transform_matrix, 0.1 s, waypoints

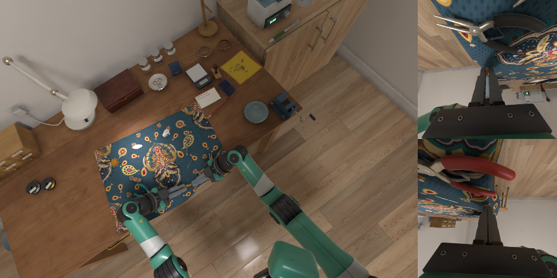R 529 80 771, 6 78 -62, -100 8 0, 0. L 534 135 774, 5 -71 -70, 100 7 0, 6. Base. Camera 359 4 1697, 32 -7 -95, -47 -88 -10
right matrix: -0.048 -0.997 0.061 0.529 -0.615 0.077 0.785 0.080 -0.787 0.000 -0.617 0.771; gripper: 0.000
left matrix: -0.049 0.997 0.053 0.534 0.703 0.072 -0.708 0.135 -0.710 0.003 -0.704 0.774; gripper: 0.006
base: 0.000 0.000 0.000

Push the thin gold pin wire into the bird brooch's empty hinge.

right matrix: -0.045 -0.997 0.059 0.529 -0.616 0.074 0.784 0.079 -0.787 -0.001 -0.617 0.769
left matrix: -0.049 0.998 0.050 0.533 0.706 0.070 -0.705 0.135 -0.707 0.001 -0.707 0.775; gripper: 0.003
